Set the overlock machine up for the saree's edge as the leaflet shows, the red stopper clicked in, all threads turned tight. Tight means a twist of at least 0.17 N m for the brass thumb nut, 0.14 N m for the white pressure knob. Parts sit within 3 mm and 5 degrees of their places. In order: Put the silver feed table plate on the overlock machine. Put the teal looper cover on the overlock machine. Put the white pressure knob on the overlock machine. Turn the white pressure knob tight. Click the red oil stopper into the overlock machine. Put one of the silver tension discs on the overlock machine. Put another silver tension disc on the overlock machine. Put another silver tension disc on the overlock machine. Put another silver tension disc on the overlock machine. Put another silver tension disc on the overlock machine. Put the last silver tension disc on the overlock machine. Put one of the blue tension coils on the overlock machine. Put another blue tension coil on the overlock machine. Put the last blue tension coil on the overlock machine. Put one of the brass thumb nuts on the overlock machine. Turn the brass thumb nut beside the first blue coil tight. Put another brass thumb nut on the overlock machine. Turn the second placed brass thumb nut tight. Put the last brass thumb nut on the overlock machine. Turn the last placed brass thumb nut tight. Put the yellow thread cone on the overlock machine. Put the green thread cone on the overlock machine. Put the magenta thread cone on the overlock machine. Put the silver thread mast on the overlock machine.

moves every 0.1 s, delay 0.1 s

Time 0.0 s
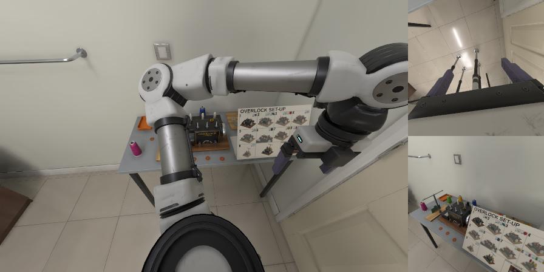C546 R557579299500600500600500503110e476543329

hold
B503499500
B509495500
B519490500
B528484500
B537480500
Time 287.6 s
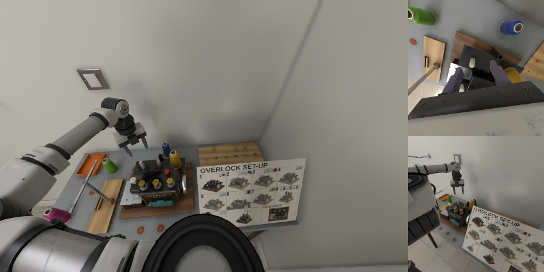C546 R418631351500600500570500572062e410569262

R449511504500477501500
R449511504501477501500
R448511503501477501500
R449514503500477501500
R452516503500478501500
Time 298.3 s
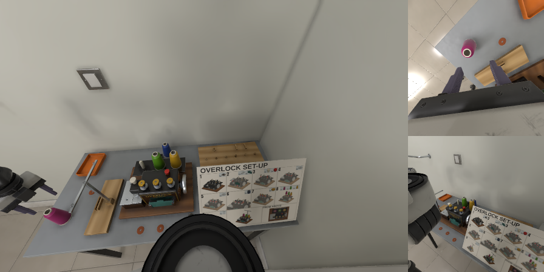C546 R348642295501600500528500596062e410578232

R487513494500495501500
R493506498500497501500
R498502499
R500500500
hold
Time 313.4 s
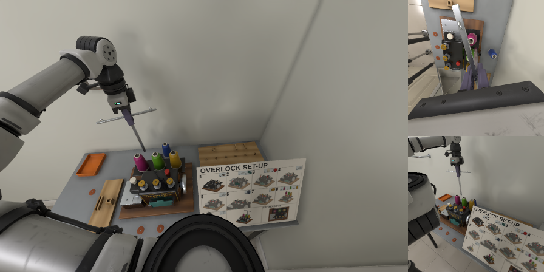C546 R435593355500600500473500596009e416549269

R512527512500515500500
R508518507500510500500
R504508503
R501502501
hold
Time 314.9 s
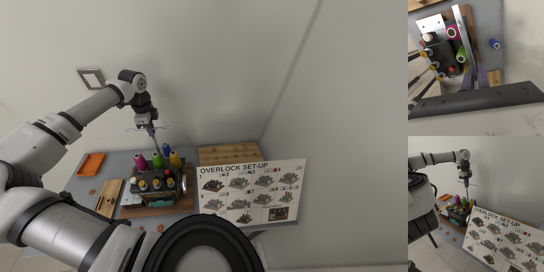C546 R442612359500600501489499599009e414559274

R500511500
R500505500
hold
hold
R500500500500500500510
R500500500500500500504
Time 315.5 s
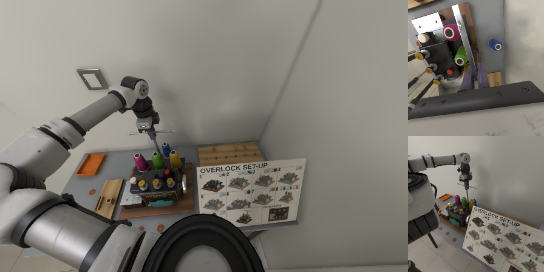C546 R442615359500600501489499599009e414560274

hold
hold
R500500500500500500517
hold
hold
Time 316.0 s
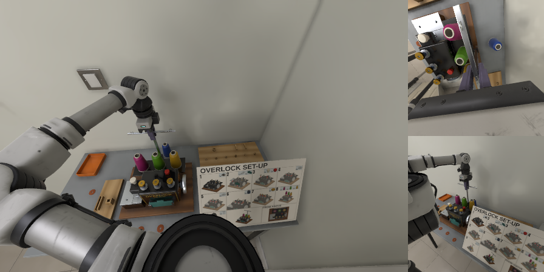C546 R442615359500600501489499599013e414560274

hold
hold
hold
hold
hold
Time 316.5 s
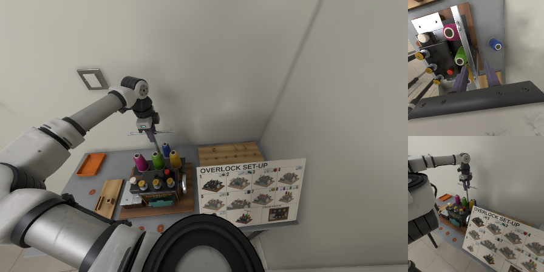C546 R442615359500600501489499599036e414560274

hold
R500489500
R500478500
R500466500
R500459497500500500540
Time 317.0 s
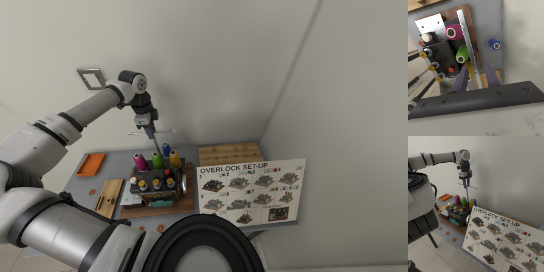C546 R442604359500600501489499599036e415556274

R501457489500500500540
R502462479500500500540
R503473467499500500540
R504485460499500500538
R504493461
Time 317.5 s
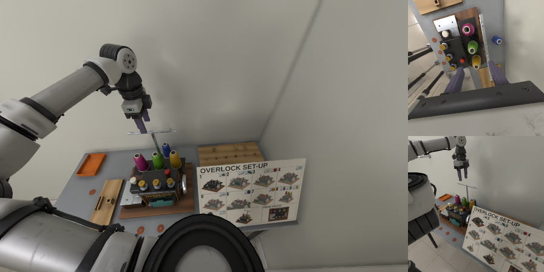C546 R444590346500600501489499599071e415548262

R503496467
R502498477
R502499485
R501499492
hold
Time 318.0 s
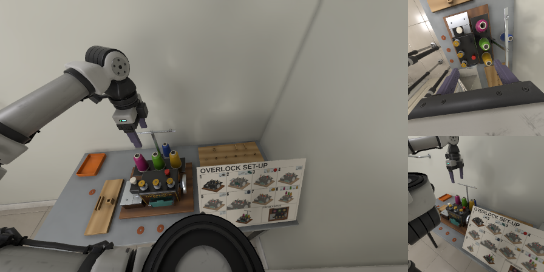C546 R445588334500600501489499599080e414548252

hold
R500501501
hold
hold
hold
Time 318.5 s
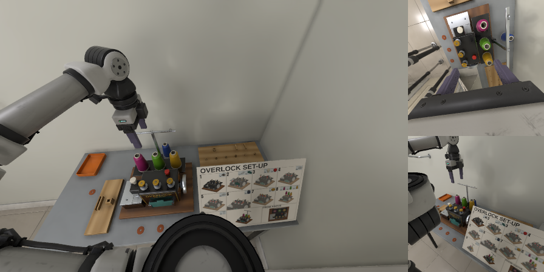C546 R445589335500600500489500599080e414548252

hold
hold
hold
hold
hold
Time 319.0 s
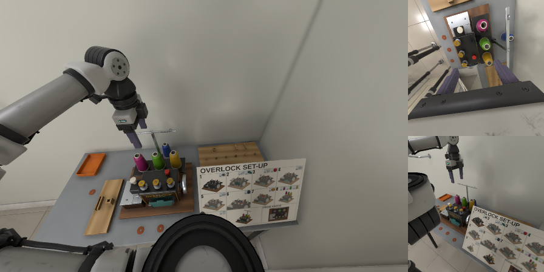C546 R445589335500600500489500599080e414548252

done
